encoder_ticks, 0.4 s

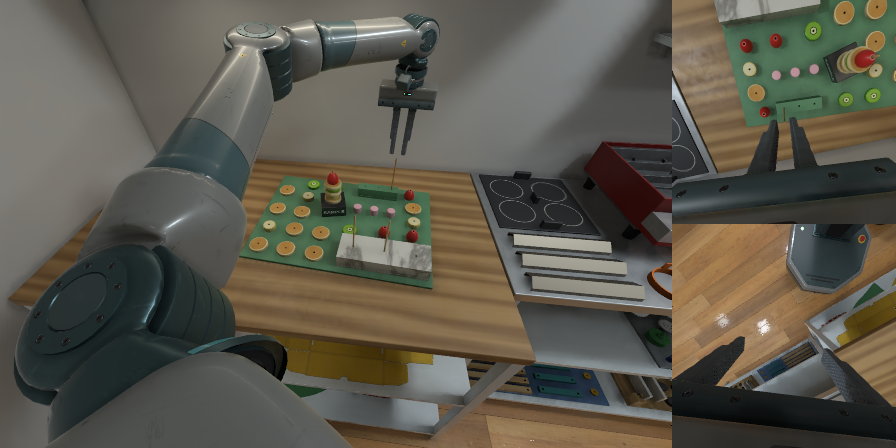R joints 84 47 -57 127 -76 115 -99, 463 -241 238, 0 0 -100, 0 100 0, 128. L joints 105 47 -106 67 -79 90 -127, 711 460 179, 0 0 -100, -57 82 0, 19. Torso joints 670. Base. Head 47 44. Camera 112 61 579, 49 53 -70, 73 -68 0
3000,2584,1400,3488,1184,3359,926,128,3239,2585,846,2805,1147,3067,602,19,670,0,0,2048,2583,2549

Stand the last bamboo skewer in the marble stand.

3000,2584,1400,3488,1184,3359,926,128,3223,2587,845,2809,1142,3050,603,19,670,0,0,2048,2582,2549
